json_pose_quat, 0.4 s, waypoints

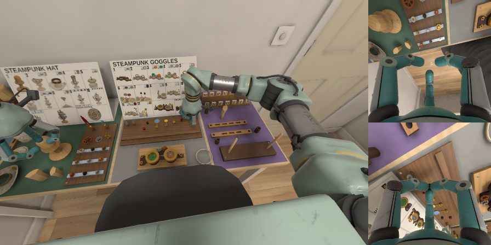R 516 -103 860, 1 0 -100, -54 84 0, 6, tips 0 -11 132, 9 5 133, -10 6 132. L 345 374 1035, 0 0 -100, 26 -97 0, 25, tips 0 20 133, 18 -10 133, -18 -10 133. Base. Head -8 52. Camera 100 -9 1386, 61 -9 -79, -14 -99 0
{"right": {"position": [0.516, -0.103, 0.860], "rotation": [0.003, -0.282, 0.959, 0.001], "gripper": 0.006, "thumb": [0.000, -0.011, 0.132], "index": [0.009, 0.005, 0.133], "middle": [-0.010, 0.006, 0.132]}, "left": {"position": [0.345, 0.374, 1.035], "rotation": [0.001, 0.992, 0.130, 0.000], "gripper": 0.025, "thumb": [0.000, 0.020, 0.133], "index": [0.018, -0.010, 0.133], "middle": [-0.018, -0.010, 0.133]}, "base": [0.000, 0.000, 0.000], "head": [-0.140, 0.907]}

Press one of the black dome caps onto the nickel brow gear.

{"right": {"position": [0.417, 0.035, 0.874], "rotation": [-0.002, -0.343, 0.939, 0.001], "gripper": 0.000, "thumb": [0.000, -0.009, 0.131], "index": [0.005, 0.003, 0.129], "middle": [-0.006, 0.004, 0.129]}, "left": {"position": [0.345, 0.375, 1.035], "gripper": 0.024, "index": [0.018, -0.011, 0.133], "middle": [-0.018, -0.010, 0.132]}}
